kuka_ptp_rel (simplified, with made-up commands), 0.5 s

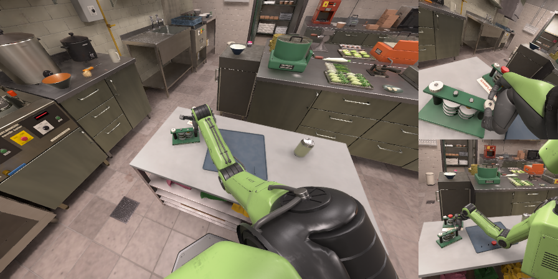R joints 34 9 83 -80 29, 663 -238 77, 9 16 -98, 88 -47 0, 9, tips 15 30 107, 18 63 108, 6 44 63, -10 42 56. Torso joints 578. Head -28 49. Camera 119 -37 633, 58 -31 -75, -48 -88 0

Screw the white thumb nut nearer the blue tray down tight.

PTP_REL {A1 -0.46, A2 0.14, A3 0.69, A4 0.69, A5 2.42}
GRIP(0.0)
SET_thumb({thumb_x -3.4, thumb_y -12.7, thumb_z 9.0})
SET_index({index_x -3.0, index_y 13.3, index_z 10.4})
SET_middle({middle_x 0.0, middle_y 1.0, middle_z 0.1})
SET_ring({ring_x 0.0, ring_y 1.0, ring_z 0.1})
